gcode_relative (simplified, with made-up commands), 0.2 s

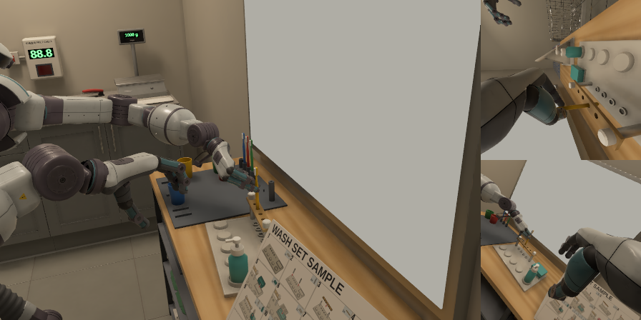R 567 -374 347, 39 25 -89, 76 46 46, 85, tips 21 5 153, 33 111 155, 9 111 154. L 841 27 174, 79 -23 -57, 23 97 -8, 0, tips 22 -46 153, 24 -71 155, 9 -56 79. Base. Camera 613 -1239 762, 14 92 -36, 98 -17 -5

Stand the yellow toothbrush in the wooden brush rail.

T1 G91 G1 X0.0 Y0.0 Z0.0 A0.0 B0.0 C0.0 S85.4
T2 G91 G1 X0.1 Y0.1 Z-4.7
